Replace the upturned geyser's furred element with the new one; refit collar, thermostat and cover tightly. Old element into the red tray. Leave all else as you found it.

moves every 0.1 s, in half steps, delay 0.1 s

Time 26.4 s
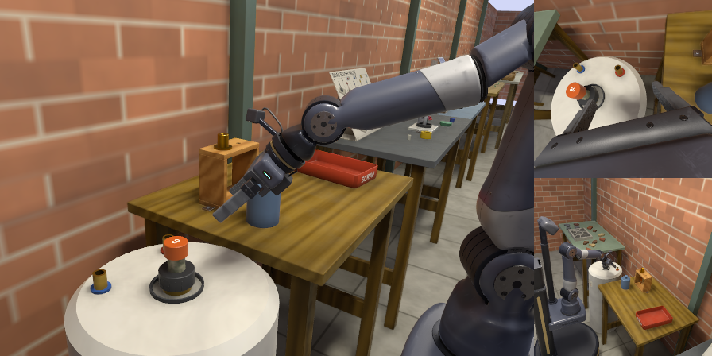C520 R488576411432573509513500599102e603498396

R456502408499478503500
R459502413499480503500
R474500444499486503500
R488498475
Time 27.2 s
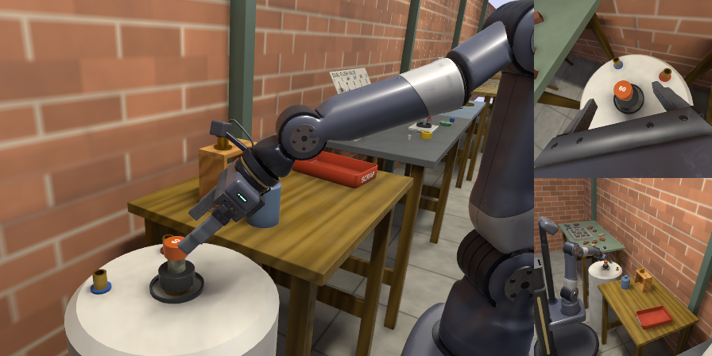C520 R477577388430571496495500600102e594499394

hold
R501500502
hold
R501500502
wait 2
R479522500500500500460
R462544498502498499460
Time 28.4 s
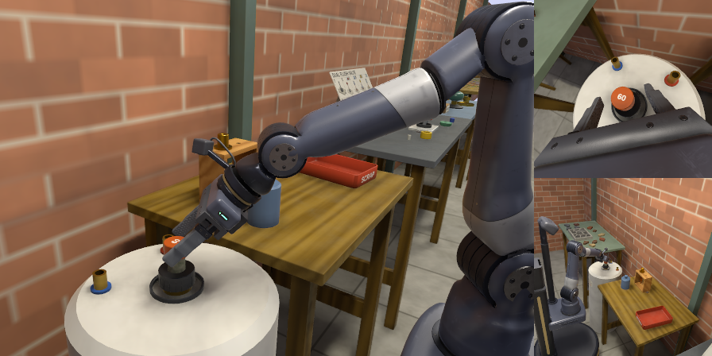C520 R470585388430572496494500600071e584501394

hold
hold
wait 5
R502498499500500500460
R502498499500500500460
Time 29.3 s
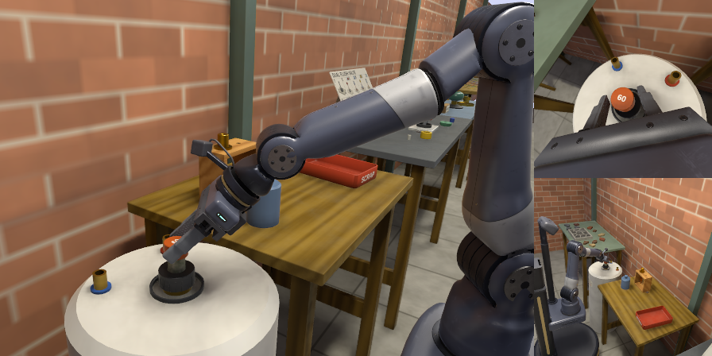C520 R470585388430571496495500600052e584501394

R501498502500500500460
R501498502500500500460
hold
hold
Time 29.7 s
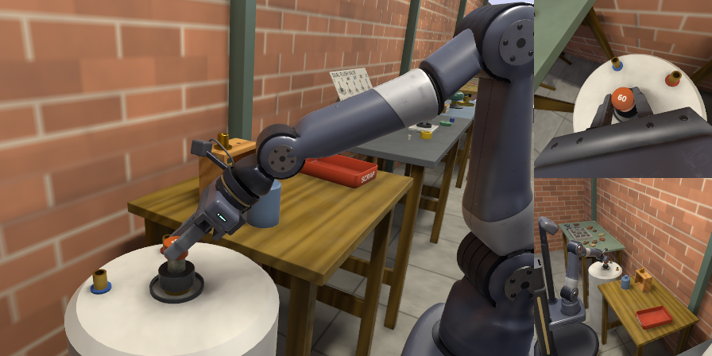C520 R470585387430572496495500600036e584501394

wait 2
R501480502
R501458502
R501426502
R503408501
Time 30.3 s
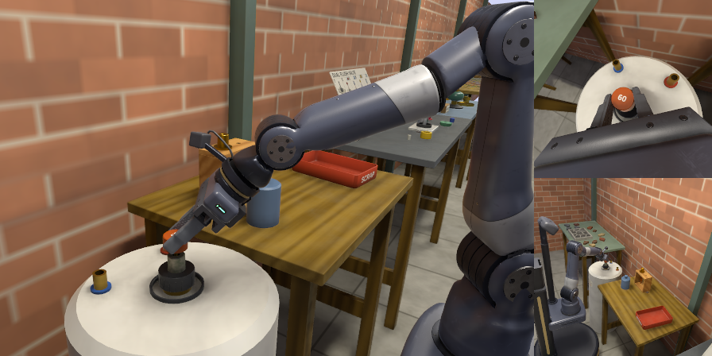C520 R470580388431572497495500600036e586500394

R505392502
R505394502
R504396503
R505398504
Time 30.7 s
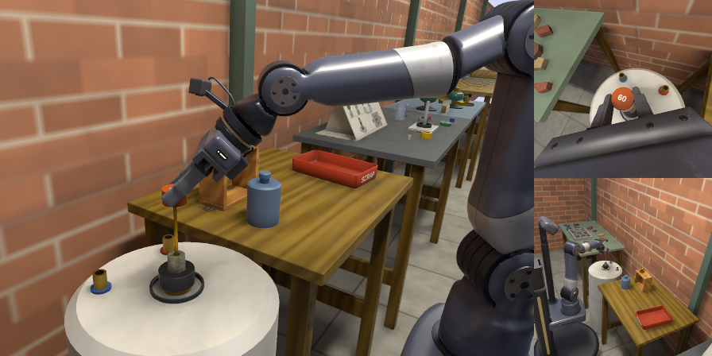C520 R470560388431572496494500600036e593499394

R509404520499504503500
R512434539500510500500
R520458569500514500500
R528480592500520500500
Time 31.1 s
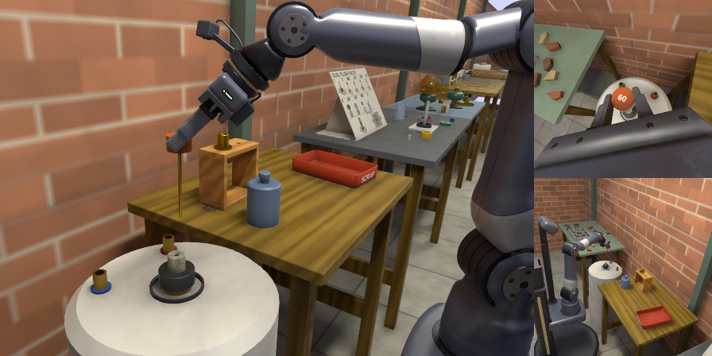C520 R472541393430571500499500600036e597498395

R535490604500522500500
R536492606500524500500
R534494607500524500500
R533494605502526499500
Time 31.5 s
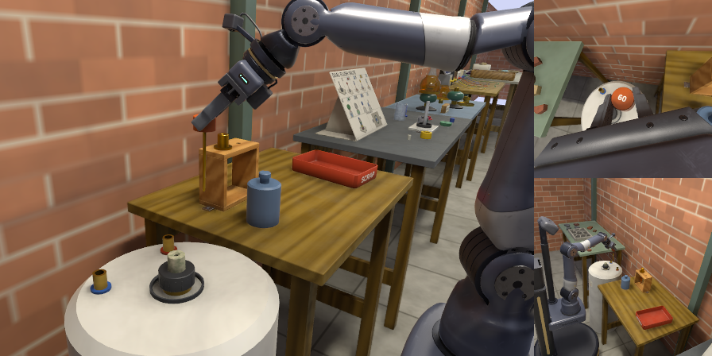C520 R478539416430571511515500599036e602498396

R535494604502526499500
R535492604500524500500
R536494606500524500500
R535494604502524499500
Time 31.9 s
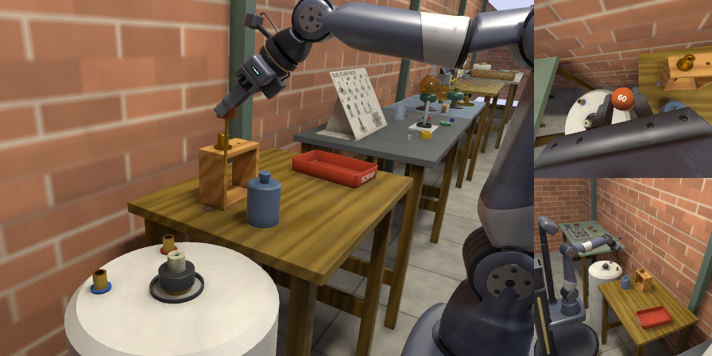C520 R485538438434571523533500595036e604498396

R536494606502526499500
R535494604500524500500
R535494604500524500500
R535492604500524500500
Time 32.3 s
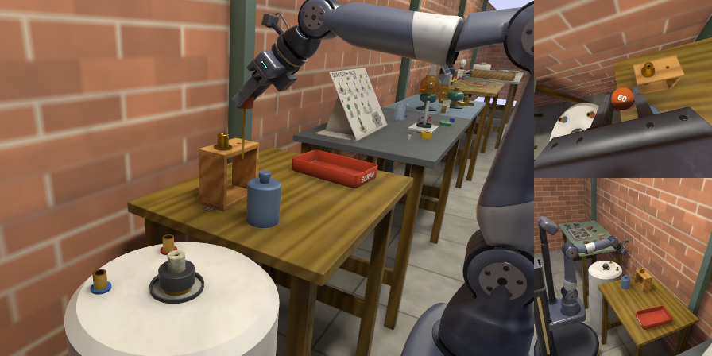C520 R493537461439572534549500587036e602498398

R535492604502524499500
R530494604502522499500
R514496604500518500500
R495496603500514500500
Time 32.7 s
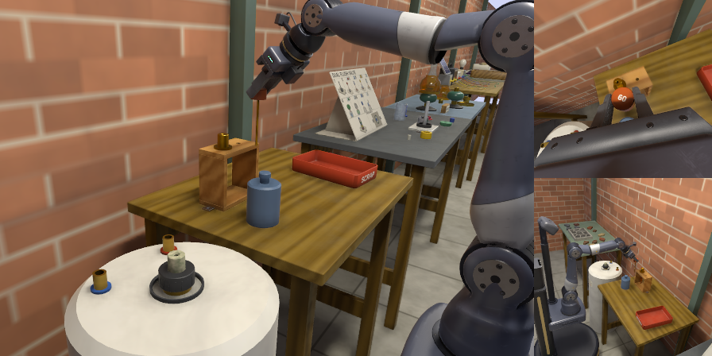C520 R499535484446572544563500578036e597499404

R466500592502510499500
R445500574
R449502549
R471500525501500502500
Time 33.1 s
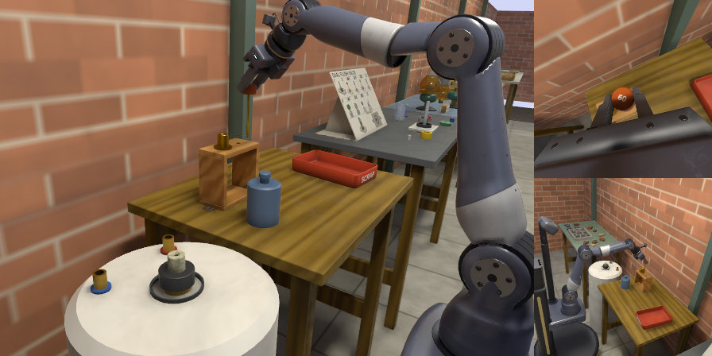C520 R490535502449572547567499574036e584504417

R487498509
hold
R500498500
hold
hold
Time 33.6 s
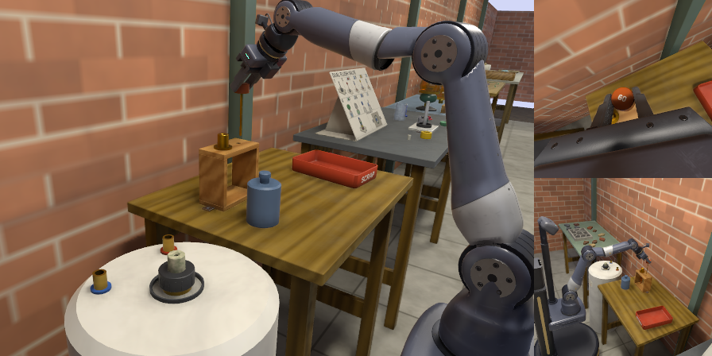C520 R487536504449572547567499574036e580506421

hold
hold
hold
R501498497
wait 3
R499516498
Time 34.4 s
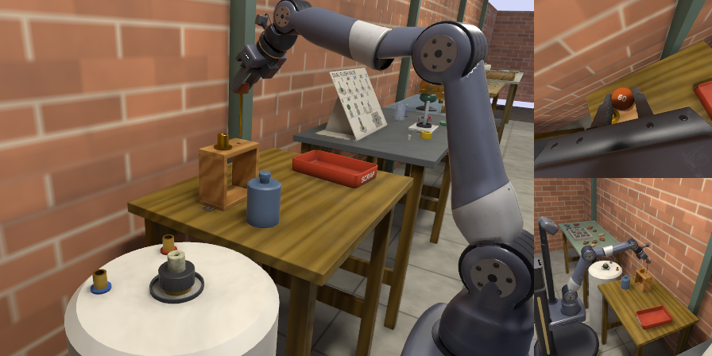C520 R487536504449572547567499574036e580506421

R495532496500498500500
R495544496
R499550498
R502566499
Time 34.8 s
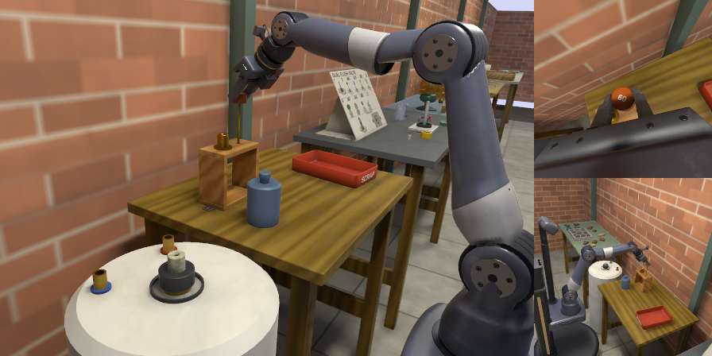C520 R486543504449572547567499575036e580506420

R503580501
R503586501
R502582499
R502564499
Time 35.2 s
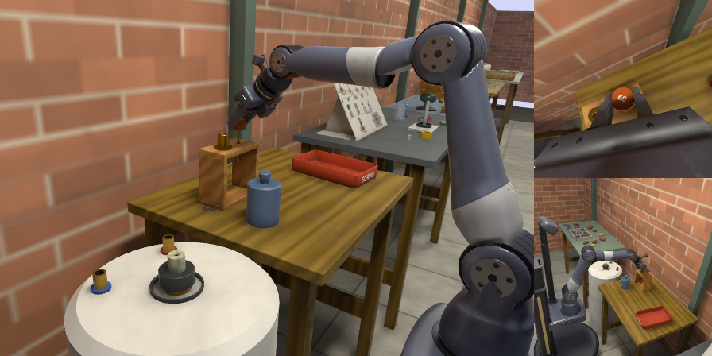C520 R486561504448572547567499575036e580506421

R502542499
R502518499
hold
hold
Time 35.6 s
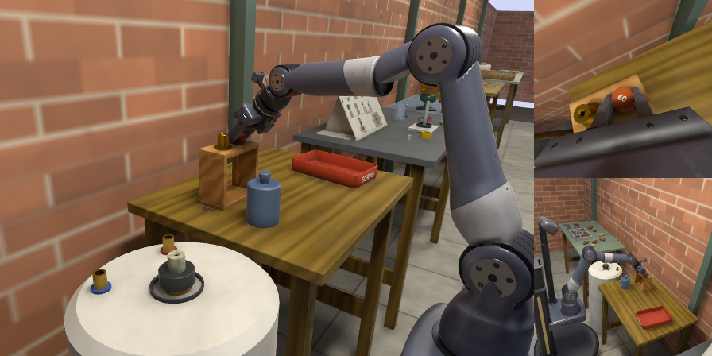C520 R486568504448572547567499575036e578507422

R502500499500500500516
R502498499
hold
hold
hold
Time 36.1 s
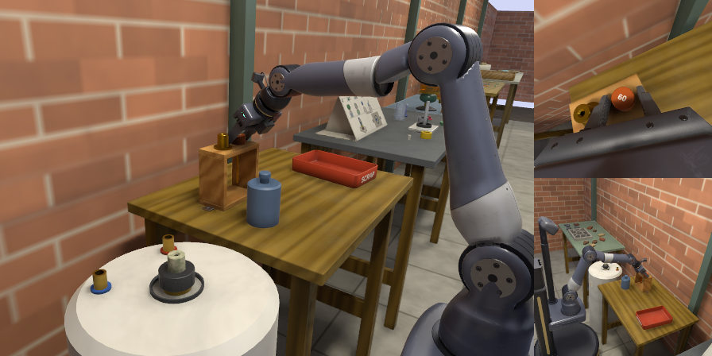C520 R486568504448572547567499575052e578507422

hold
hold
R526466477
R545436453
R542436436496506500500
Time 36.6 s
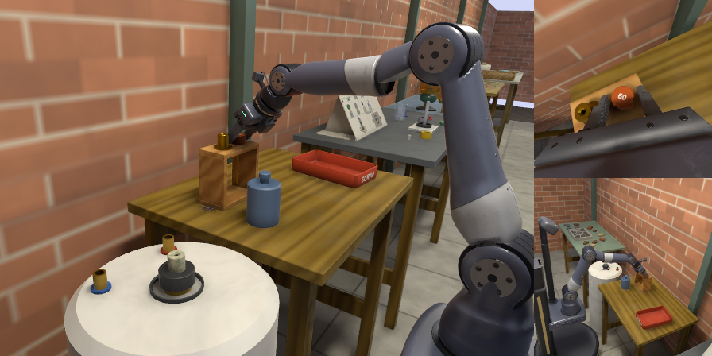C520 R488566502449572547567499575052e580505420

R524466432489514501500
R505492426484522504500
R492508420480528504500
R484518417479530503500
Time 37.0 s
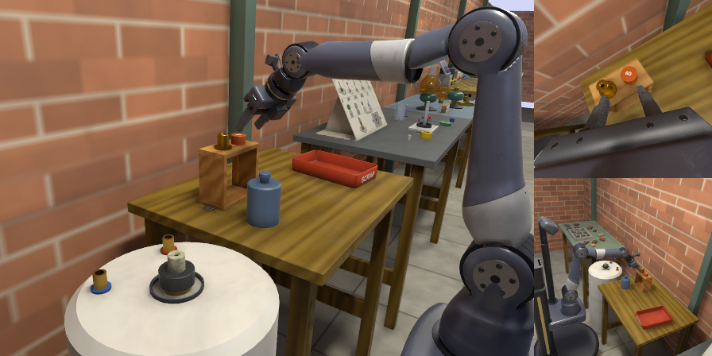C520 R494557487452574547574505568052e589501409

R481522415479530503500
R480524410476530502500
R480526410476530502500
R480524410478532501500
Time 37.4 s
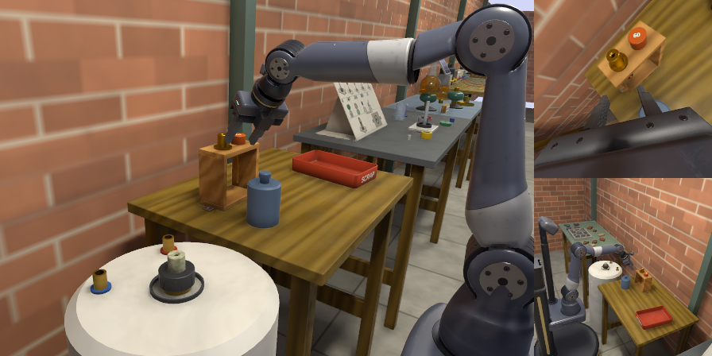C520 R490562468461581544587516548052e588501405

R479524409477532499500
R478524407475530500500
R480524410477530499500
R480524406476530497500
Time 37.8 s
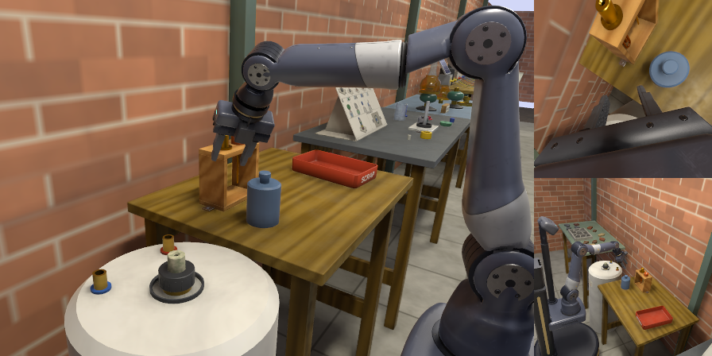C520 R485567449471588538595522523052e583502403

R480526406476530497500
R479524409476530497500
R478524407477530495500
R481524408477528492500
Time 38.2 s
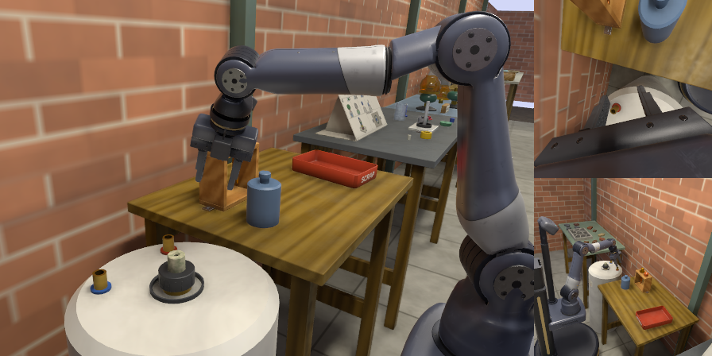C520 R481573428481594528598521496052e575504400

R480524406477528492500
R480522406476530493500
R481522408478530494500
R481522408479532491500
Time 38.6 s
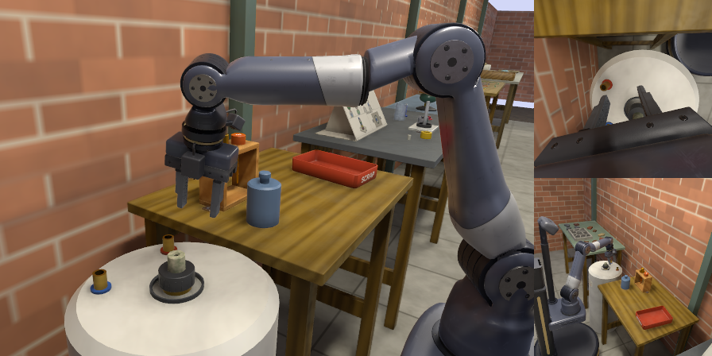C520 R476578407492599515595512472052e565508397

R481520412479530491500
R486514437485520494500
R493508467492510498500
R499502487495506498500
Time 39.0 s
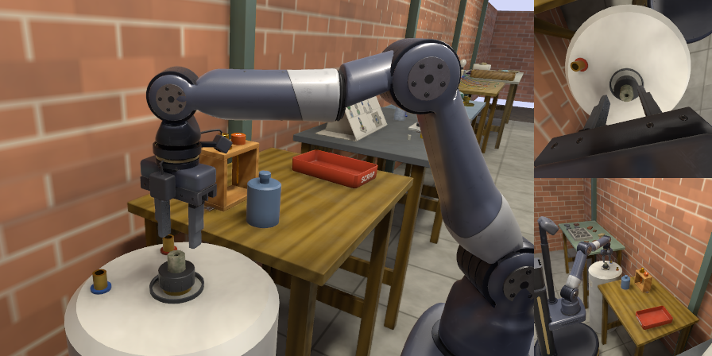C520 R472583390500600502588502452052e557513393

R502500495
R502498499
hold
hold
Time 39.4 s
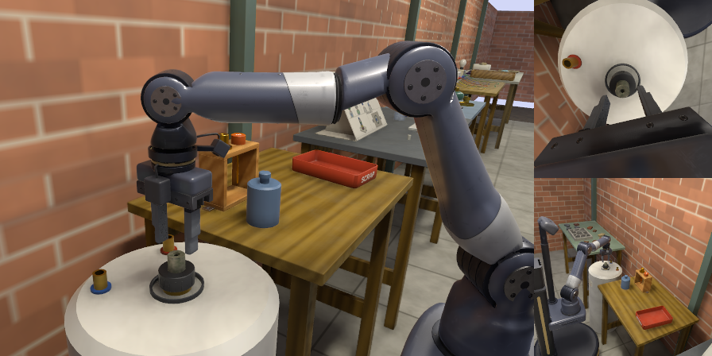C520 R472583387501600500587500450052e556514392

hold
hold
R502498504
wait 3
R503524501500500500522
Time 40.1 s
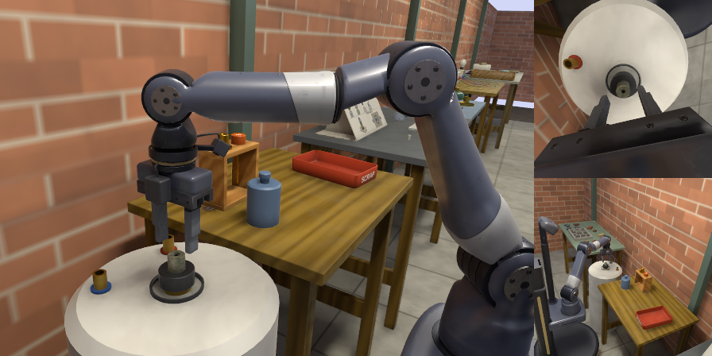C520 R472583388500600500587500450052e556514393

R503550501
R502560499
R502556499
R501542502
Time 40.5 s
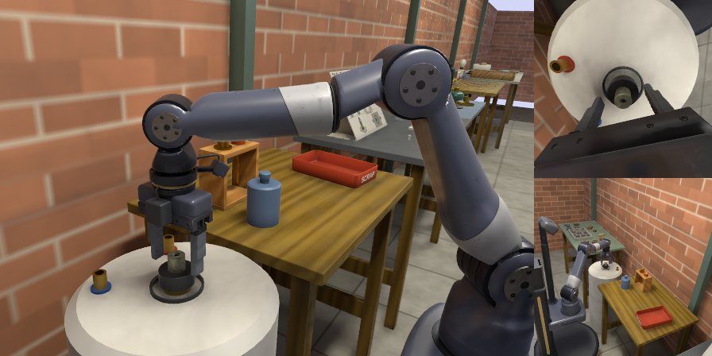C520 R472593387501600500587499450074e554515392

R501526502
R503510501
hold
R503498501
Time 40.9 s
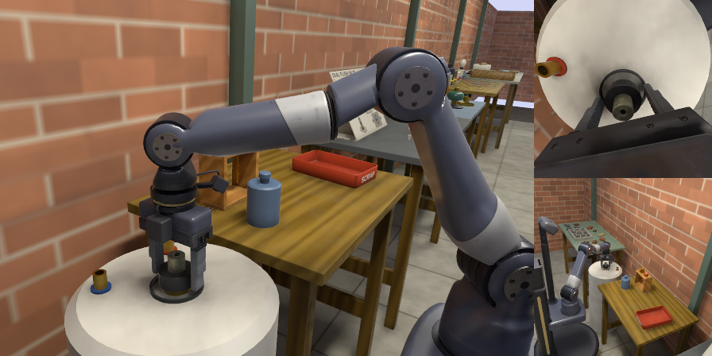C520 R472599388501600500586500450074e553516392

hold
R501498502500500500460
R501498502500500500460
R503498501500500500460
R502498499500500500460
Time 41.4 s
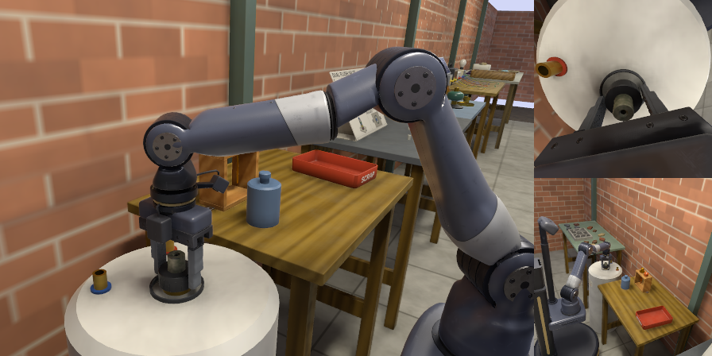C520 R472599388501600500586499450059e553516392

R502498499500500500490
R502498499500500500490
R502498499500492500490
R502498499500456500500
R502498499500418500500
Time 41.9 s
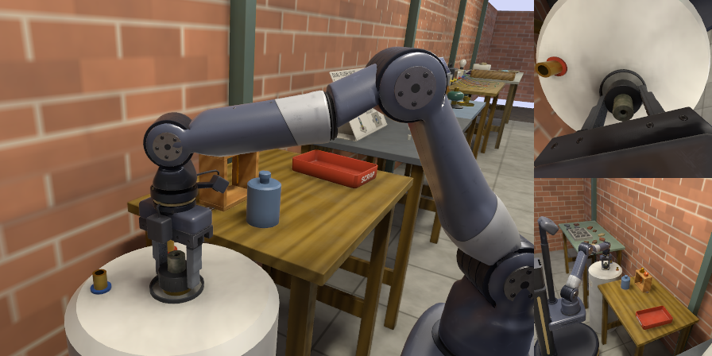C520 R472599388501600500588499452057e553516392

R502498499500400500500
R503498501500394500500
R503498501499394498500
R503498501499396498500
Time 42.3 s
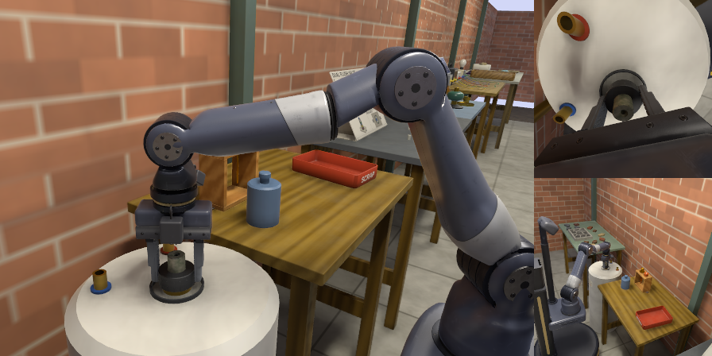C520 R472599388500600500598500517057e553516392

R504498500499396498500
R504498500499396498500
R504498500499396498500
R504498500499396498500
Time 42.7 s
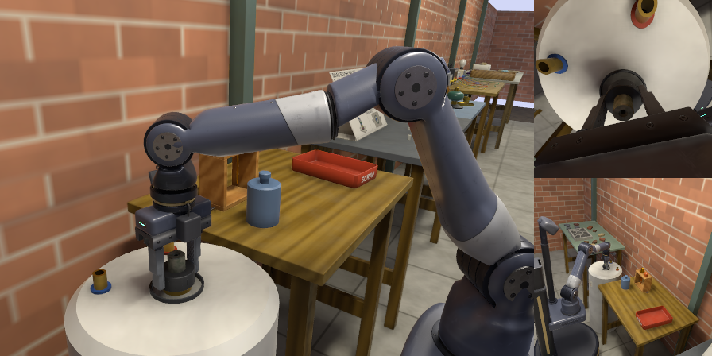C520 R472598388500600500558500581057e553516392

R505498502501396497500
R505498502501396497500
R505498502501398497500
R505498502501396497500
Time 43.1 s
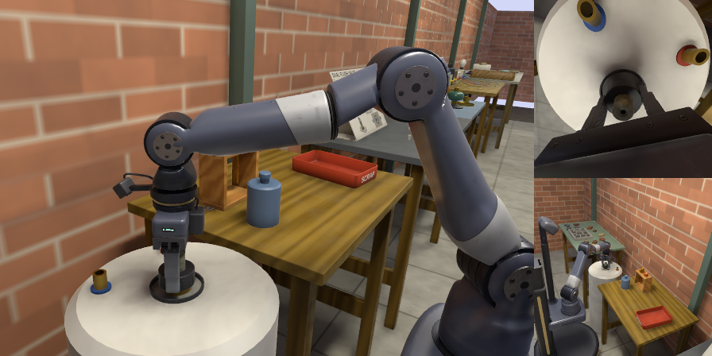C520 R472598387500600500484500599057e553516392

R506498503501396497500
R505498504501398497500
R505498504501396497500
R505498504502398499500
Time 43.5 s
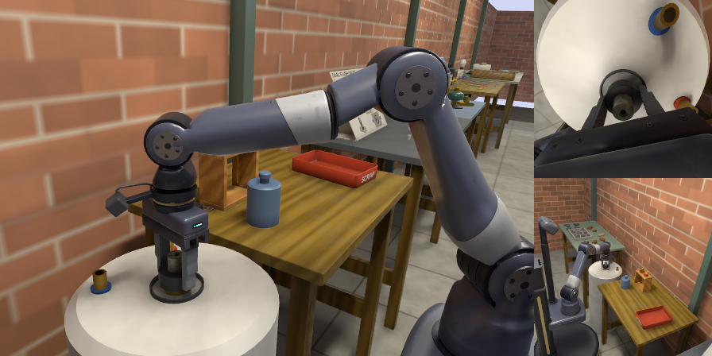C520 R472598387500600499419500559057e553516393

R505498504502396499500
R505498504502396499500
R503498505502396499500
R503498505502396499500
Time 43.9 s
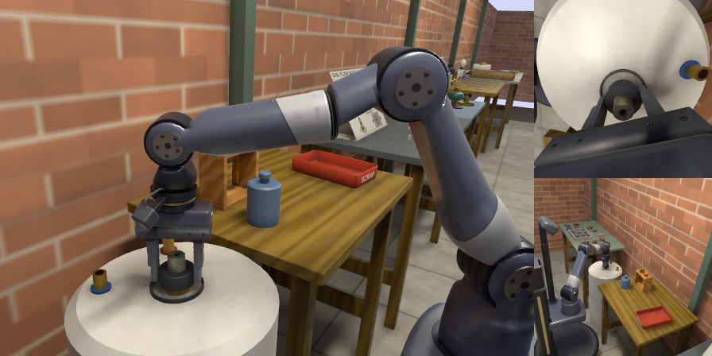C520 R472598387500600499401500486057e553516392

R503498505502398499500
R503498505502396499500
R500498504502396499500
R500498504502404499500
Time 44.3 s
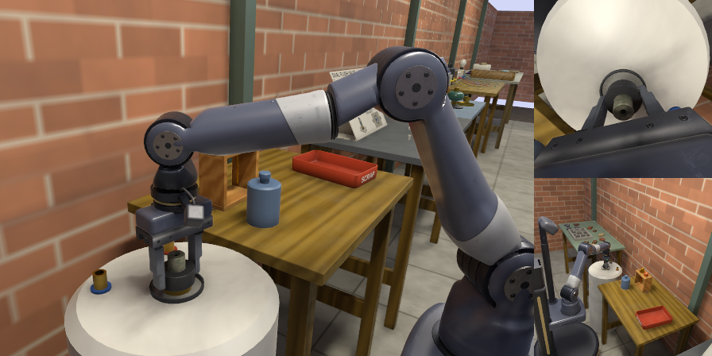C520 R472598387501600499440500420057e553516393

R500498504503438501500
R500498504503478501500
hold
hold
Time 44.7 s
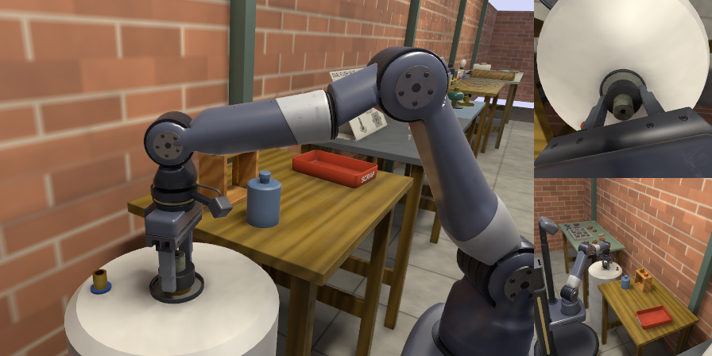C520 R472598387501600499482500402057e553516393

R500498504503504501510
R499498503503514501500
R501498502503548501500
R503498501500584500500
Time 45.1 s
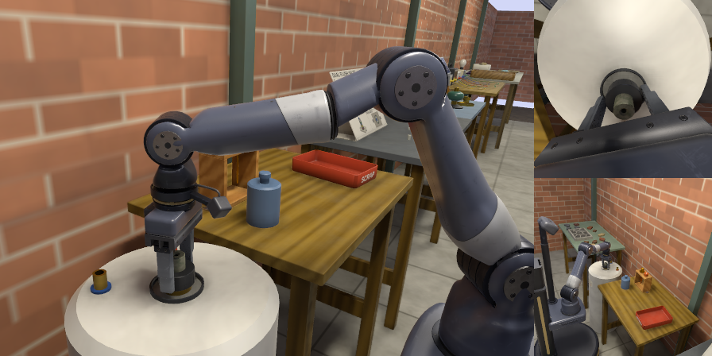C520 R472598388501600500478500403067e553516393

R503498501500604500500
R501498502501610502500
R500498500501608502500
R503498501500610500500
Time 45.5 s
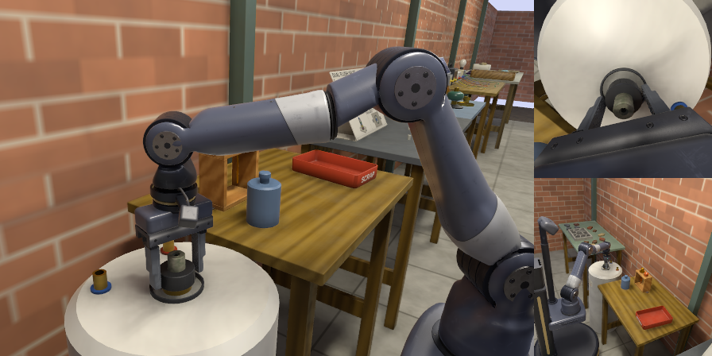C520 R472598388501600500420501440067e553516392

R503500501500612500500
R503500501500612500500
R502498499500612500500
R501498502501610502500
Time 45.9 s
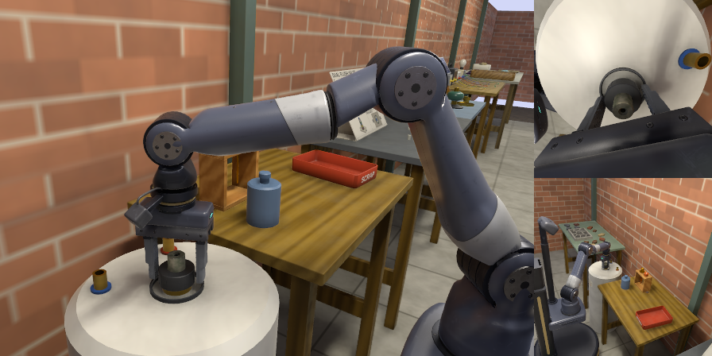C520 R472598388501600500402501519067e553516392

R501498502501610502500
R503498501500612500500
R502498499500610500500
R502498499500610500500
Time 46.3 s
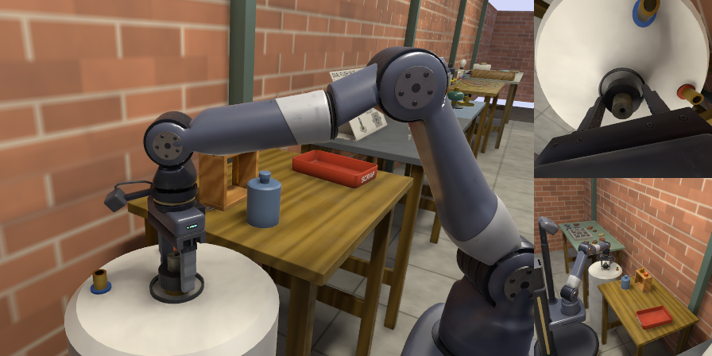C520 R472598388501600500448500585067e553516392

R503498501501610502500
R501498502501612502500
R501498502501612502500
R503498501498610501500
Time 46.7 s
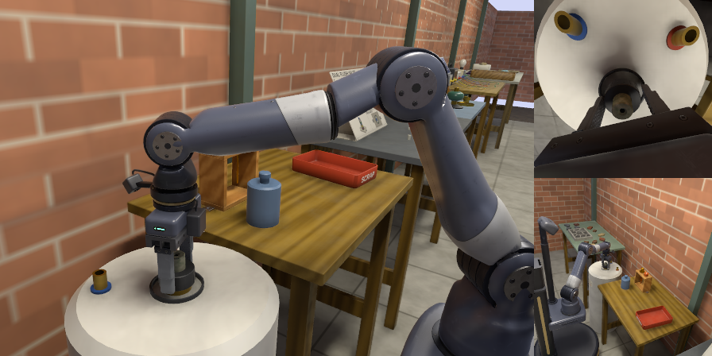C520 R472598388501600500528499596067e553516392

R503498501498610501500
R503498501500610500500
R502500499501612502500
R500498500501612502500
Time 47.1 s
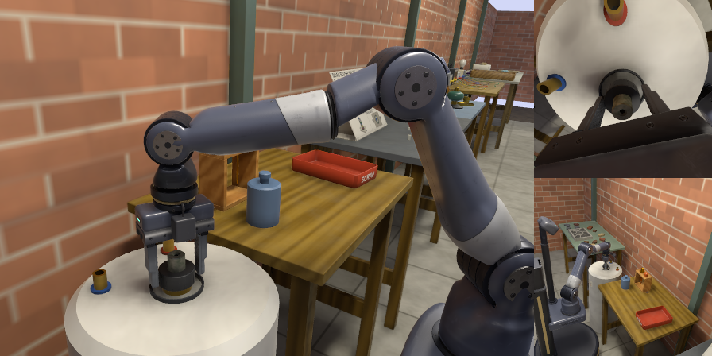C520 R472598388501600500589499545067e553516393

R501498502500612500500
R503498501500610500500
R503498501501610502500
R503498501501610502500
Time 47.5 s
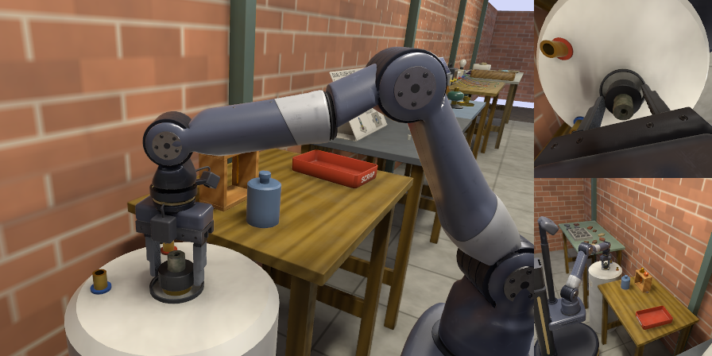C520 R472598388501600500593499464067e553516392

R503498501500608500500
R503498501500604500500
R501498502501566502500
hold
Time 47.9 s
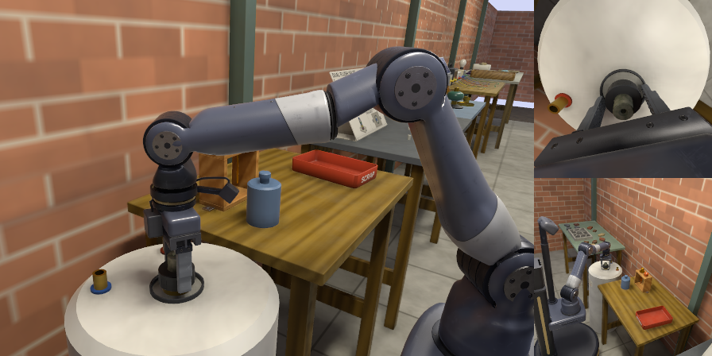C520 R472598388501600500538500408067e553516392

R502498499500502500500
hold
R501500502500500500460
R501500502500500500460
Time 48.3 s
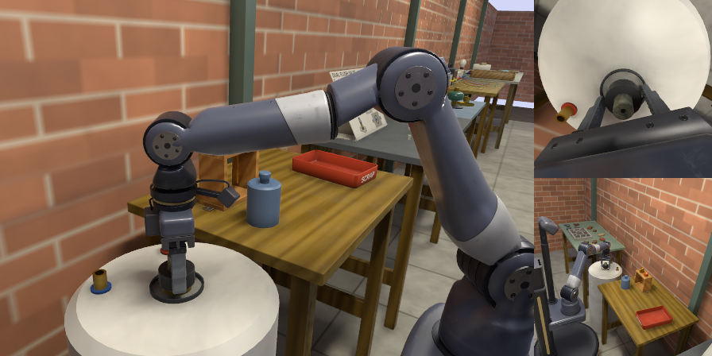C520 R472598388501600500529500404067e553516392

R503498501500500500460
R501498502500500500460
R501498502500492500490
R501498502500454500490
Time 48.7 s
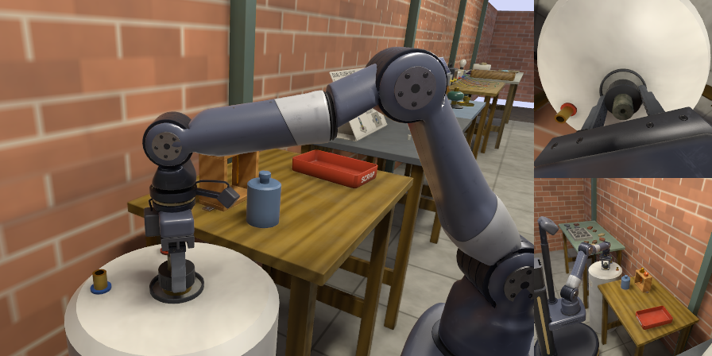C520 R472598387501600500529500404057e553516392

R501498502500412500490
R501498502500392500500
R501498502500390500500
R503498501499390498500
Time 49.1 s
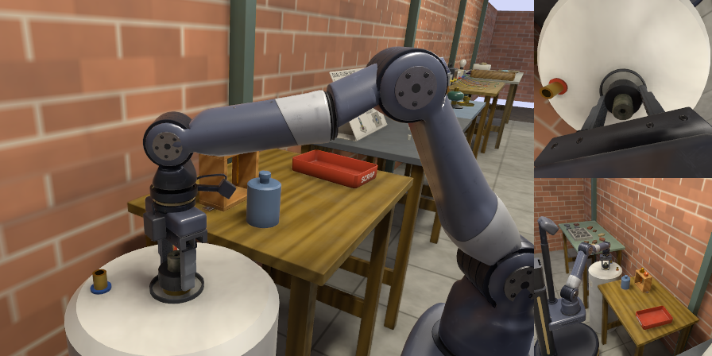C520 R472598388501600501574500433057e553516392

R503498501499388498500
R503498501499390498500
R503498501499388498500
R503498501499388498500
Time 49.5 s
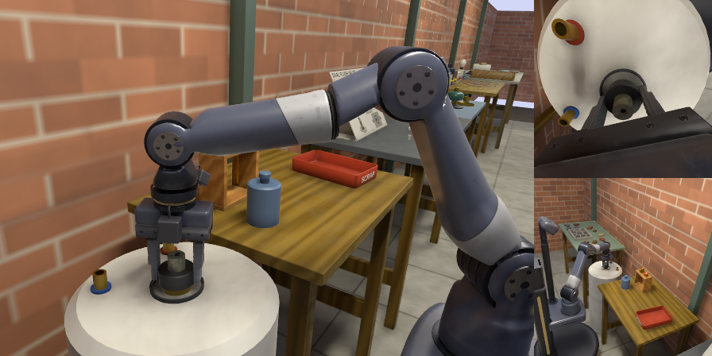C520 R472598388500600500600500509057e553516392

R503498501501388497500
R503498501501390497500
R504498503501390497500
R504498503501388497500
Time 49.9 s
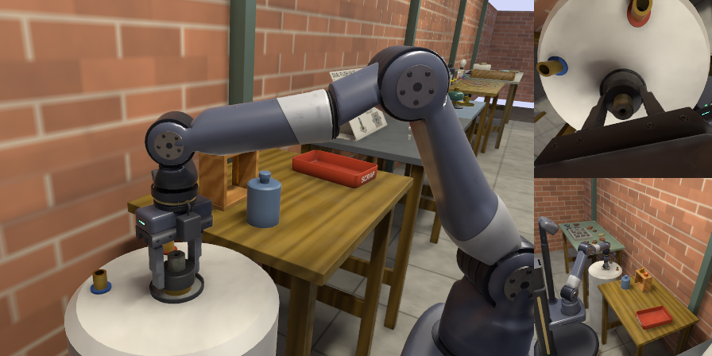C520 R472598387499600500561501579057e553516393

R504498503501390497500
R504498503503390496500
R504498503504388498500
R504498503502390499500
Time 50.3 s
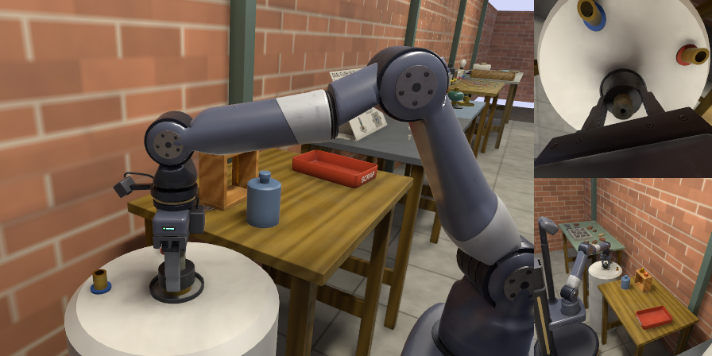C520 R472598387500600499483501598057e553516393

R504498503502390499500
R504498503502388499500
R504498503502388499500
R504498503503388501500
